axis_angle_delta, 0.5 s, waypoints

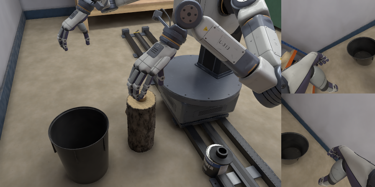R 592 -165 512, 0 0 -100, 100 0 0, 81, tips 15 -2 124, 21 93 125, 4 94 125, -13 95 122, -28 94 107. L 529 286 550, 0 0 -100, -100 -1 0, 82, tips 15 3 124, 21 -95 125, 4 -94 125, -12 -95 122, -27 -94 107. Camera 828 733 941, -42 -67 -61, -85 52 1

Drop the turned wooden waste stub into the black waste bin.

right position: -5.1 6.2 -2.4; rotation: -0.23 0.97 0.01 0.7; gripper: 7.2; thumb: 0.0 0.4 0.0; index: 0.0 -0.2 0.0; middle: 0.0 -0.4 0.0; ring: 0.0 -0.2 0.0; little: 0.0 -0.1 0.1
left position: -8.8 3.2 -8.3; rotation: 0.01 -0.05 1.00 3.8; gripper: 7.0; thumb: 0.0 -0.6 0.1; index: 0.0 0.2 0.1; middle: 0.0 0.2 0.0; ring: 0.0 0.2 0.0; little: -0.1 0.1 0.1
